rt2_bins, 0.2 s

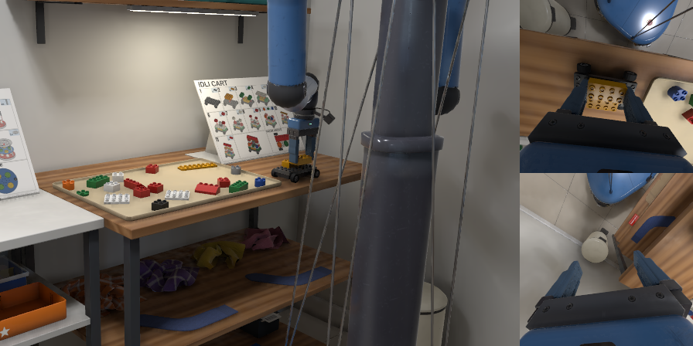R 325 -304 145, 0 0 -100, 34 94 0, 94. L 412 -4 69, 0 0 -100, -41 91 0, 62. Base. Camera -1282 786 487, 90 -35 -25, -35 -94 4

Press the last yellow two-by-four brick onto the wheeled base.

0 128 128 128 128 128 128 0 128 128 124 128 128 128 112 128 128 128
